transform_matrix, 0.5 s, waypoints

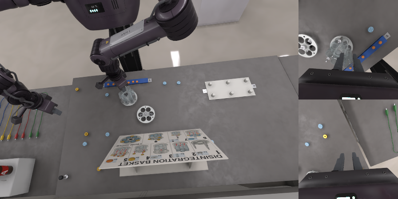R 421 -339 156, 0 0 -100, -44 -90 0, 23. L 319 -28 98, 0 0 -100, -83 -55 0, 25. Base. Camera 716 123 790, -40 -2 -92, 14 99 -9
right matrix: 0.897 -0.441 -0.001 0.421 -0.441 -0.897 0.002 -0.339 -0.002 -0.002 -1.000 0.156; gripper: 0.023
left matrix: 0.551 -0.834 0.001 0.319 -0.834 -0.551 -0.003 -0.028 0.003 0.001 -1.000 0.098; gripper: 0.025
base: 0.000 0.000 0.000

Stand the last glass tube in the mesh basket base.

right matrix: 0.897 -0.441 -0.001 0.421 -0.441 -0.897 0.003 -0.339 -0.002 -0.002 -1.000 0.156
left matrix: 0.552 -0.834 0.002 0.319 -0.834 -0.552 -0.004 -0.027 0.004 0.001 -1.000 0.067; gripper: 0.019
